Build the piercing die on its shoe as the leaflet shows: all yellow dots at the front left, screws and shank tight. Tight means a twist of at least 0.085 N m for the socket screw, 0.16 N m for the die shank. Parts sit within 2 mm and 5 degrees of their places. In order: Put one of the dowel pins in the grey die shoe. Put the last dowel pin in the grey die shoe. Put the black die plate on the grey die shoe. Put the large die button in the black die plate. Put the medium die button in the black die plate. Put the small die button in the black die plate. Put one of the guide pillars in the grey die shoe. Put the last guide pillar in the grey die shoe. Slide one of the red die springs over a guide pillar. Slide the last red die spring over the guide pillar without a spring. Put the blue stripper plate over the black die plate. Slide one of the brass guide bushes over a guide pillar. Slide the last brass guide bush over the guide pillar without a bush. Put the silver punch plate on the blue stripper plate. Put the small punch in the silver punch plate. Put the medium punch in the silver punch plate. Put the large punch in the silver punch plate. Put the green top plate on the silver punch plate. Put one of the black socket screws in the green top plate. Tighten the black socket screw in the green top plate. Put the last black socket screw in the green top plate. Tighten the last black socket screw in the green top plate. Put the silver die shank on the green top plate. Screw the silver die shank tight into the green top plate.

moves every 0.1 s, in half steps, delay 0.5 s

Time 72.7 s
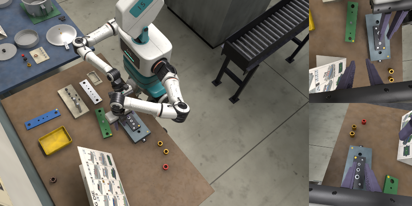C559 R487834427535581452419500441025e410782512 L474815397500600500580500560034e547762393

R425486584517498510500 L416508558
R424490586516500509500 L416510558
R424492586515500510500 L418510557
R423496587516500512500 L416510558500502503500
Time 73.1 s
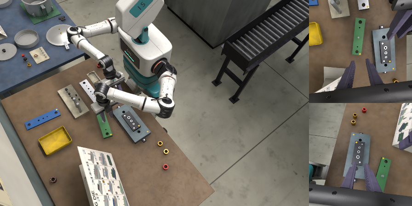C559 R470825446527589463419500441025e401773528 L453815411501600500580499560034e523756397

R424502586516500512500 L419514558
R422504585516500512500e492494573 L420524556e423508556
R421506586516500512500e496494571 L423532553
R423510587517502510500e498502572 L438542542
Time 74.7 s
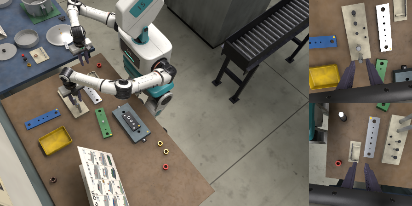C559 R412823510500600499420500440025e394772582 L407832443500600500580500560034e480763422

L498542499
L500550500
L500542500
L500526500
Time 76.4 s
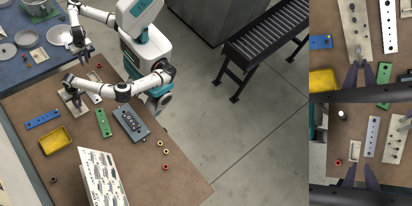C559 R411823510500600500420500440025e394772582 L407844442500600500580500560017e479768420

L500450500
L500466500
hold
hold
L500498500
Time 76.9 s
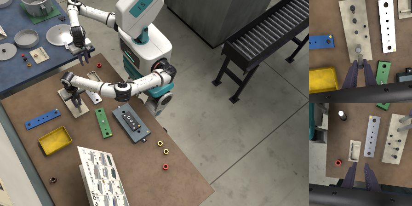C559 R411823510500600500420500440025e394772582 L407840442500600500580500560017e479767421

L503496500
L516480494
L534464487
L557452479
L576452473
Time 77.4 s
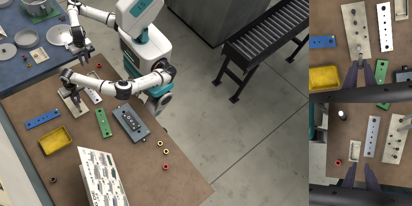C559 R411824510500600500420500440025e394772581 L407834442500600500580500560017e480764421

L588462467e578468445
L594474464e584476447
L597486464e588488450
L599494465e590496454
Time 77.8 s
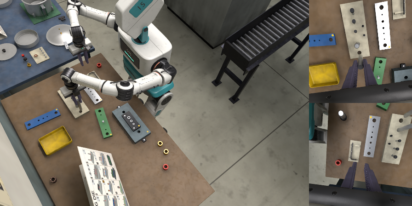C559 R411824510500600500420500440025e394772581 L411830441500600500580500560017e483761419

L600498463
L600500463
L600500463
L597500464
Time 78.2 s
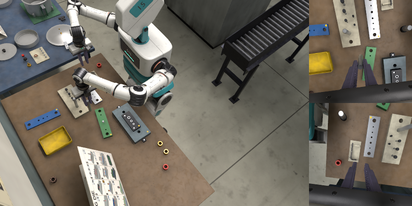C559 R411824510500600500420500440025e394773582 L432822434499600500580501560017e505755404

L597498464
L598498462e601522489
L598500462
L597504464
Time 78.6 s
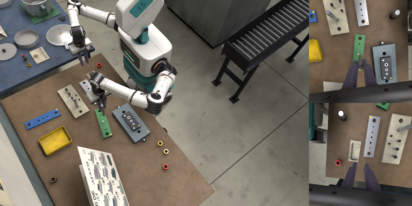C559 R411824510500600500420500440025e394773582 L453822426499600500580501560017e526757396

L597512464
L594522464
L577534472
L557542479
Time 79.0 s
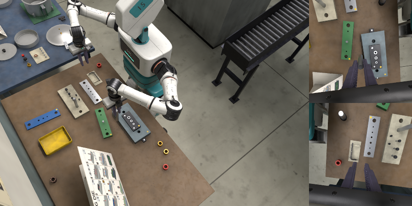C559 R411824510500600500420500440025e394773582 L472822419499600500580500560017e543760393

L537540487
L521532491498500499500
L510518497
L503506500
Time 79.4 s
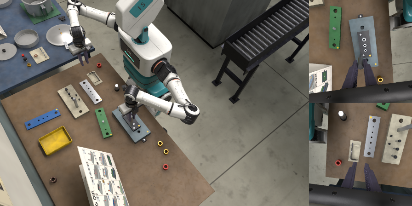C559 R411824510500600500420500440025e394773582 L492824412499600500580500560017e565772395

hold
hold
L500506500
L499512502
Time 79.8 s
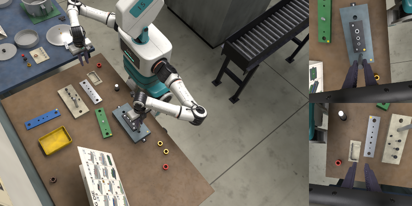C559 R411824510500600500420500440025e394773582 L502834408500600500580500559017e575780398

L499514502
L500514500
L500518500
L500522500
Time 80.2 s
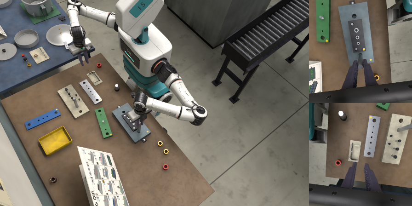C559 R411824510500600500420500440025e394772581 L502834408500600500580500560017e575781398

L500524500
L500520500
L500510500
hold
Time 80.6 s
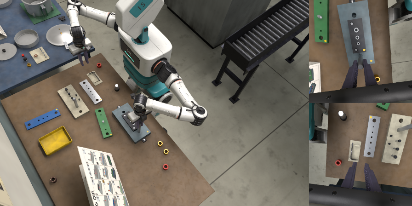C559 R411824510500600500420500440025e394772581 L502838409500600500580500559017e575781398

hold
L500500500500500500514
L500500500500500500512
hold
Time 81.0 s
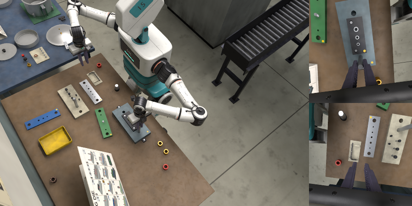C559 R411824510500600500420500440025e394772581 L502842408500600500580500560017e576782398

hold
hold
hold
hold
hold
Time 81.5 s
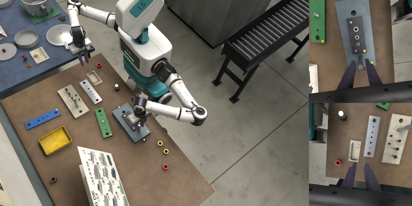C559 R411824510500600500420500440025e394772581 L502843408500600500580500559031e576782398

R496484482498500499509 L500482500
R492468460495500497500 L500462500
R487470432493500495500 L498442496
R482482408492500494500 L494428488
R479498396490500493500 L481430469e474466491
R477510395490500493500 L467444447
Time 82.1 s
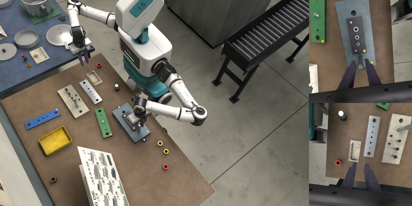C559 R411822509500600499420500440025e393772580 L502841409500600500580500559029e576782398

R477516395489500495500e501502430 L457466433
R477516395489500495500 L454488427
R477518395487500493500 L459500434500500500500
R478524400487500493500 L468506448
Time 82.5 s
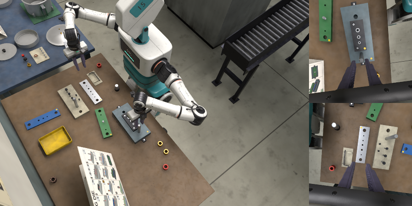C559 R408818491505600494420501440034e392770566 L500827405500600500580500560029e572778397

R481532417491500496500 L482506470
R487540436492500497500
R493540458491500499500
R497534476
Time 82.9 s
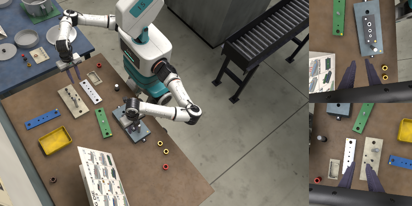C559 R404821471510599488420501440034e393771554 L492822392500600501580499560029e566773395

R500520490496500499500
hold
hold
hold
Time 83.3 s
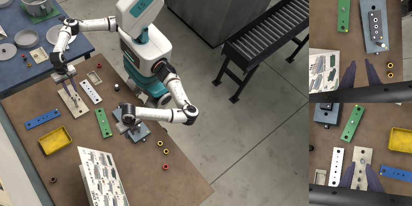C559 R400829453515597482420501440034e395777540 L489823387500600501580500560029e562772394

R500512500
R501526498
R502544497
R503550495
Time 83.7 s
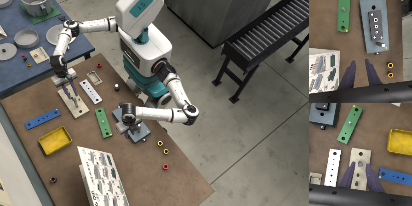C559 R400832452515597480420500440034e395778539 L488823387500600500580500560029e562772394

R505542496
R504526498
R501514498
hold
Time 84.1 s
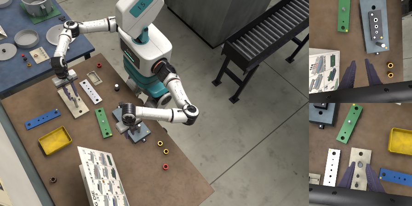C559 R401837452515597480420500440034e394781540 L488823387500600500580500560029e562772394

hold
R500498500500500500474
hold
hold
